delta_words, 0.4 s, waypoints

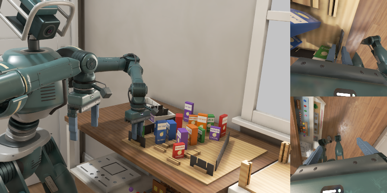R -165 404 960, 0 100 0, -36 0 -93, 110. L -9 599 1375, 0 100 0, -73 0 -68, 20. Base. Camera 647, 1 29 96, 100 -4 0

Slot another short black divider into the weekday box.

L right 0 tipaway 0 close 20 B500500500
